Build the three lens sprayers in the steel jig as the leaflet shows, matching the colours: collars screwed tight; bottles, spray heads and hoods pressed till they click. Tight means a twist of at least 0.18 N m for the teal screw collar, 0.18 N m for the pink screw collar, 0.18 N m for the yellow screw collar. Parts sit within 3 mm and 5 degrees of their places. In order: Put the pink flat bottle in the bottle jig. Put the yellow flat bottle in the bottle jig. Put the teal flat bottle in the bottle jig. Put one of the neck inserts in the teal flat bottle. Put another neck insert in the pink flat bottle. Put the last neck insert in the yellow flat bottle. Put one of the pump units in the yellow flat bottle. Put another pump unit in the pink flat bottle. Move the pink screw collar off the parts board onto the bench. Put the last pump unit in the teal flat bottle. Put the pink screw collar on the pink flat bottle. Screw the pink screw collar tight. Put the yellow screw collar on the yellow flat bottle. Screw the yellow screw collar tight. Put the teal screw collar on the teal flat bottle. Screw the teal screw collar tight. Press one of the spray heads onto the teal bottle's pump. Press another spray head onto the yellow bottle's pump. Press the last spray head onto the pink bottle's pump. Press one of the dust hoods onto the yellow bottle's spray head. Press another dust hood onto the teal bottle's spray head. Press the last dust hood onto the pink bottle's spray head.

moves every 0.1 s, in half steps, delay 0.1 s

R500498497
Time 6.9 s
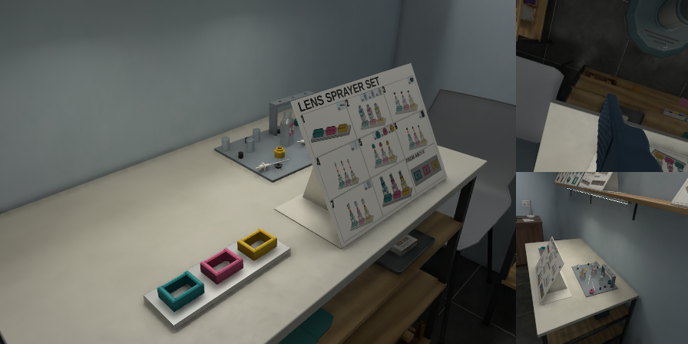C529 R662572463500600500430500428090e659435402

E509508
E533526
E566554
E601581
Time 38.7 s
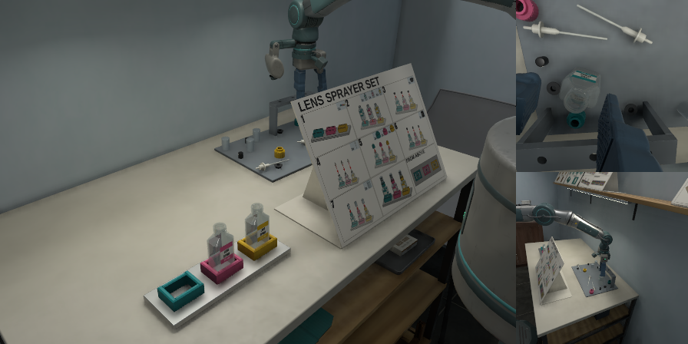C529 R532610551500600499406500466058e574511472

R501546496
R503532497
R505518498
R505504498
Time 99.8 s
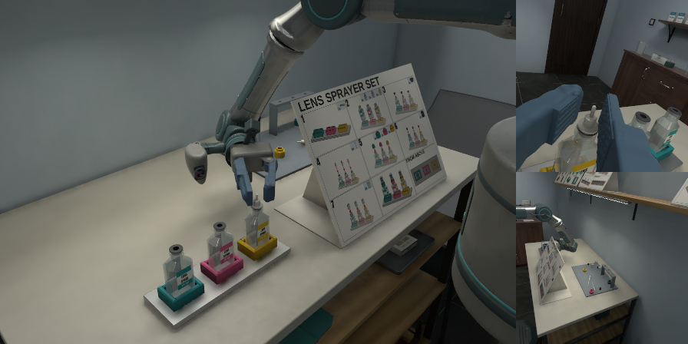C529 R497600409516509402401499484021e536520439

R514496610532506481500
R530510624550510468500
R541518632564516461500
R543524633570522461500
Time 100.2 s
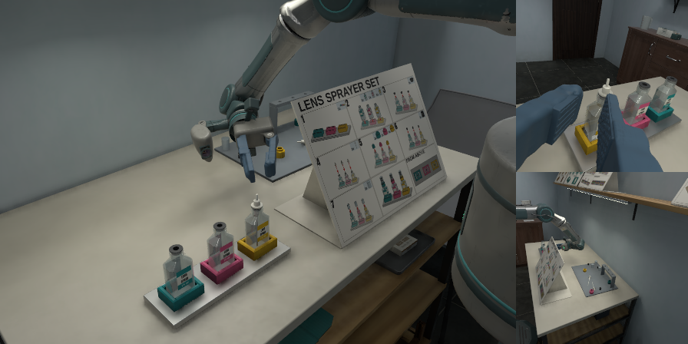C529 R499600430515527405402515489021e542516447

R544522635571528464500
R545524636573532466500
R544522638572536469500
R542522638571540473500
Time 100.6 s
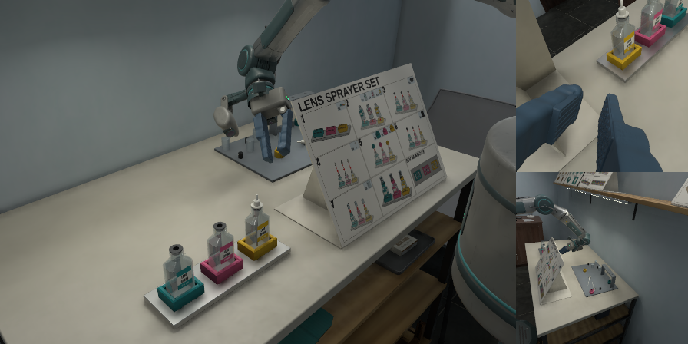C529 R507605457511565424410539520021e551501454

R541520640569546478500
R542518640570548483500
R543518639570550489500
R541516640568552494500
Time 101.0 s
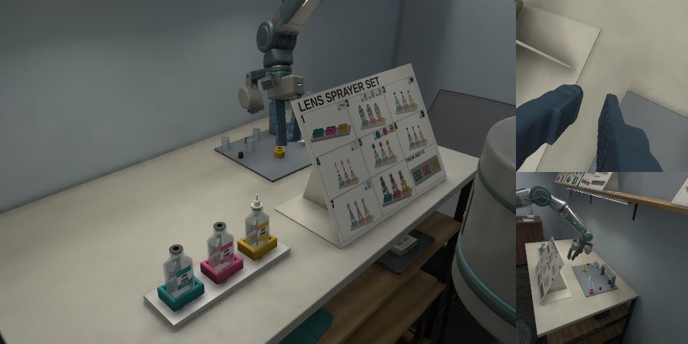C529 R516609485505591458430533563021e559489456

R541514639566554501500
R540512636563554506500
R534510618554548509500
R525508589542536509500
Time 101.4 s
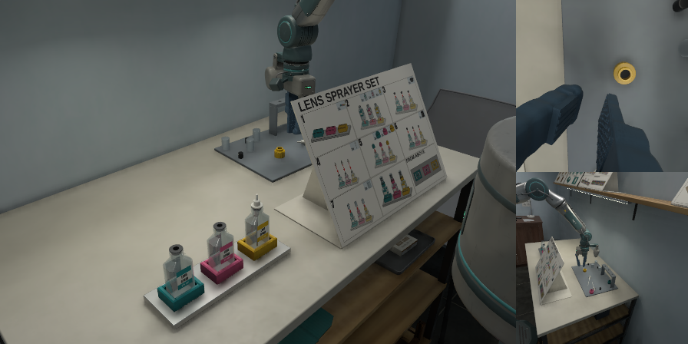C529 R524613514499600500461499592021e565482458

R515504557529524507500
R509500529519512505500
R504498511510506502500
R502498502504502501500
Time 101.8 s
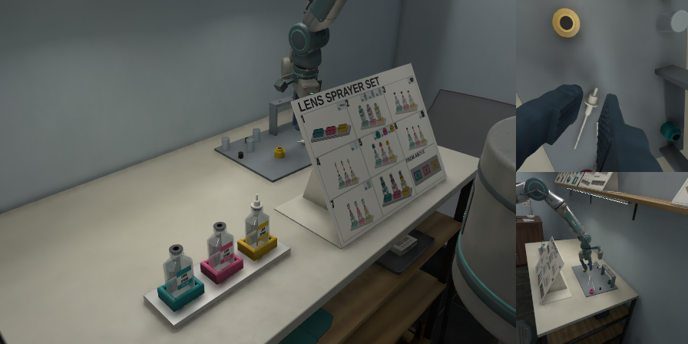C529 R528614528495597522480478595021e568482460

hold
hold
hold
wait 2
R499496496
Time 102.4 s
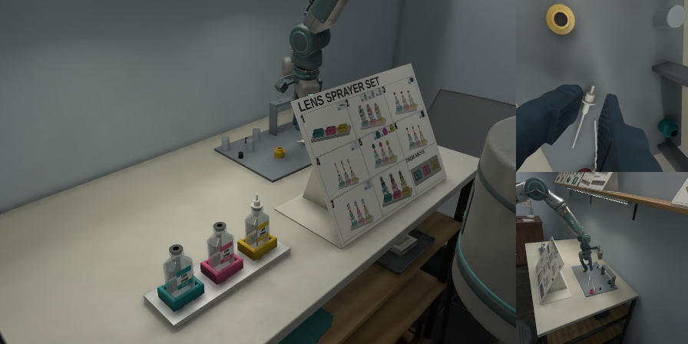C529 R528615529495597523481476595021e568482460

hold
R499496496
hold
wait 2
R501518506
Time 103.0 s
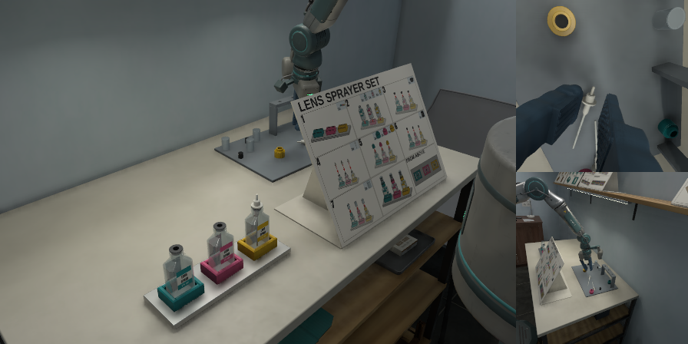C529 R528614528495597523481476595021e567482459

R500540512
R502552513
R500546510
R502540502502502500500
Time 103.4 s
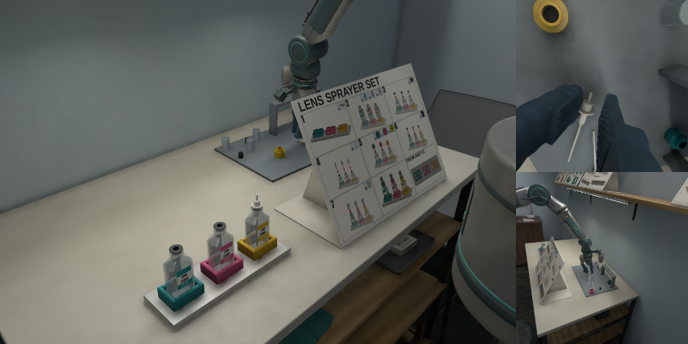C529 R528622531495597523481476595021e567488462

R500538498
R499528496
R501520496
R501510494
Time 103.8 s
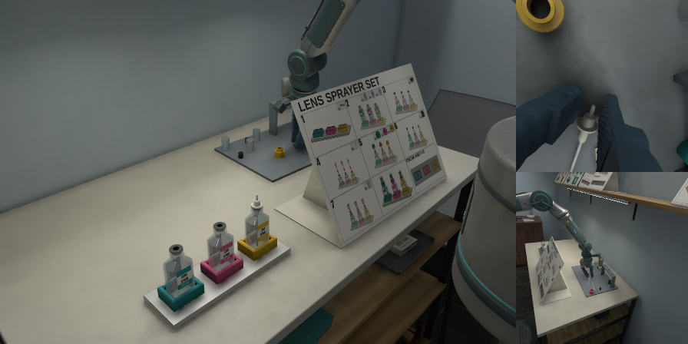C529 R528630531496597524482476595021e566495464

hold
hold
R500498498500500500487
hold
hold
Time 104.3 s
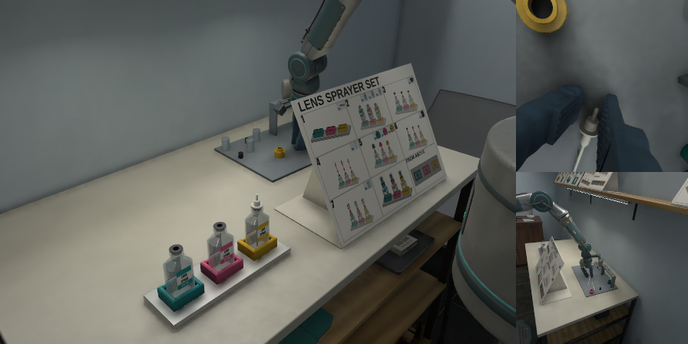C529 R528631531496597524482476595020e565496464

R500498498
hold
hold
R500498498500500500496
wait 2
